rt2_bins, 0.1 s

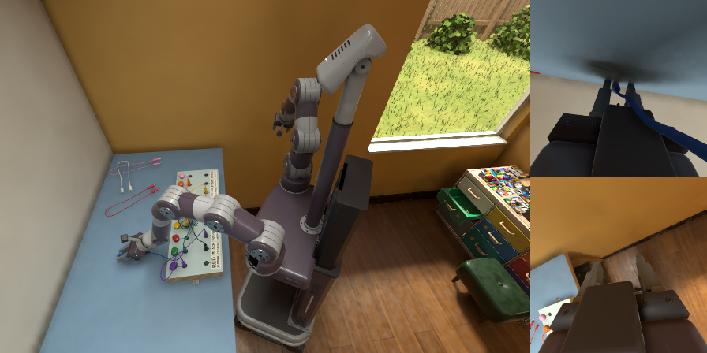R 235 -517 259, 26 -48 -84, -95 -28 -13, 60. L 643 295 18, 72 37 -58, -46 89 0, 28. Base. Camera -55 606 1043, 22 -68 -70, -94 -35 5

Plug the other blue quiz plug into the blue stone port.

0 128 128 128 128 128 128 91 128 128 128 128 128 128 178 128 128 128
